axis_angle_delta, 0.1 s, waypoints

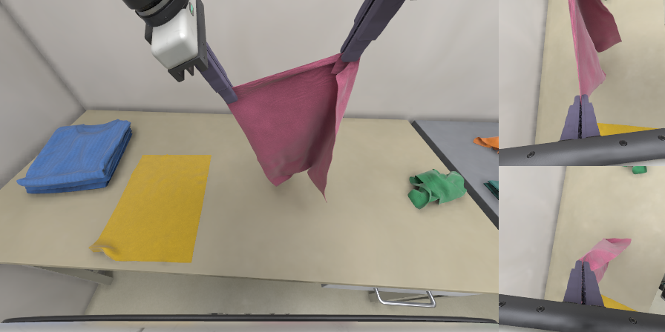R 469 -160 1266, 48 -2 -88, -88 -3 -48, 3. L 491 40 1180, 36 -35 -87, -93 -13 -33, 2. Base. Head 0 50. Camera 147 0 1368, 64 0 -77, 0 -100 0

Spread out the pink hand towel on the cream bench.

right position: 0.0 0.2 -0.2; rotation: -0.53 -0.27 0.80 1.9; gripper: 0.6
left position: -0.2 0.9 1.9; rotation: 0.92 -0.38 0.00 6.5; gripper: 0.0
base: 0.0 0.0 0.0
head: -0.3 -0.1
